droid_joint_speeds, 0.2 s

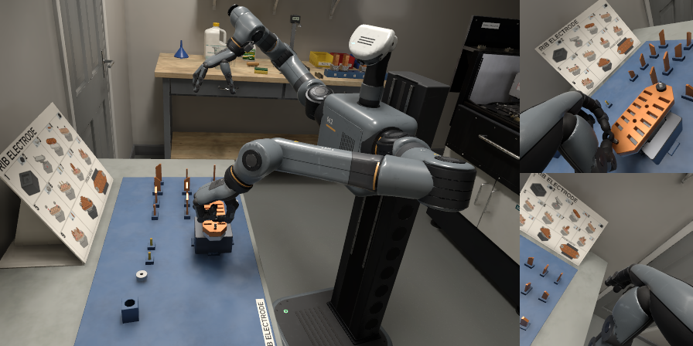R joints 75 105 -36 114 -87 92 -130, 453 -280 305, 0 0 -100, 95 -31 0, 96, tips 17 -13 122, 29 106 123, 6 107 125, -18 107 121. L joints 79 89 -73 121 91 -51 27, 569 207 126, -7 -6 -100, -89 46 4, 4, tips 17 -30 107, 25 -58 109, 6 -44 68, -13 -42 60. Torso joints 583. Base. Camera 770 945 650, -34 -82 -45, -94 34 9

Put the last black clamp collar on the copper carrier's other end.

[0.01, -0.01, 0.00, 0.01, 0.00, 0.02, 0.01, 0.00, 0.000, 0.000, 0.000, 0.000, 0.000, 0.000, 0.000, 0.000, 0.000, 0.000, 0.000, 0.000, -0.02, 0.02, -0.01, 0.02, -0.01, 0.03, 0.00, 1.00, 0.000, 0.000, 0.000, 0.000, 0.000, 0.000, 0.000, 0.000, 0.000, 0.000, 0.000, 0.000, 0.000, 0.000, 0.000, 0.00]
